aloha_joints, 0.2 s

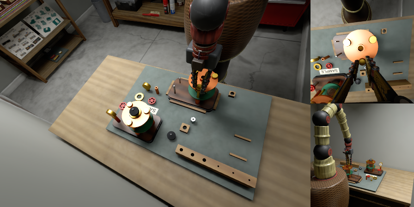R joints -28 7 50 94 -1 29 11, 458 222 184, 1 0 -100, -29 96 0, 22. Torso joints 405. Base. Camera 753 421 668, -22 -47 -85, -72 67 -19
[-0.481, 0.115, 0.880, 1.637, -0.009, 0.498, 0.195, 0.17, 0.405, 0.000, 0.000, 0.000]

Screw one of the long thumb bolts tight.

[-0.484, 0.116, 0.879, 1.641, -0.014, 0.499, 0.675, 0.11, 0.405, 0.000, 0.000, 0.000]
